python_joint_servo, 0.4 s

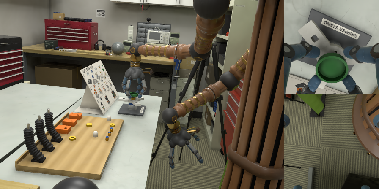R joints 4 36 -106 79 35 -103 -6, 361 16 620, 5 -52 -85, -13 84 -52, 195, tips 0 -110 179, 109 0 179, 0 109 179, -109 0 179. L joints -47 62 87 75 -62 -86 3, 765 144 852, 0 0 -100, -85 -53 0, 69, tips 0 44 178, 43 1 178, 0 -44 178, -44 1 178. Torso joints 415. Base. Camera -601 907 1311, 82 -50 -28, -50 -86 7
right.servo_j([0.076, 0.624, -1.849, 1.382, 0.602, -1.801, -0.105])
right.gripper.move(0.195)
right.move_thumb(0.000, -0.110, 0.179)
right.move_index(0.109, 0.000, 0.179)
right.move_middle(0.000, 0.109, 0.179)
right.move_ring(-0.109, 0.000, 0.179)
left.servo_j([-0.815, 1.089, 1.515, 1.311, -1.089, -1.499, 0.053])
left.gripper.move(0.069)
left.move_thumb(0.000, 0.044, 0.178)
left.move_index(0.043, 0.001, 0.178)
left.move_middle(0.000, -0.044, 0.178)
left.move_ring(-0.044, 0.001, 0.178)
torso.move(0.415)
base.move(0.000, 0.000, 0.000)

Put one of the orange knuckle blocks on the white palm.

left.servo_j([-0.817, 1.091, 1.514, 1.313, -1.090, -1.501, 0.054])
left.gripper.move(0.079)
left.move_thumb(0.000, 0.050, 0.178)
left.move_index(0.050, 0.000, 0.179)
left.move_middle(0.000, -0.050, 0.179)
left.move_ring(-0.050, 0.000, 0.179)
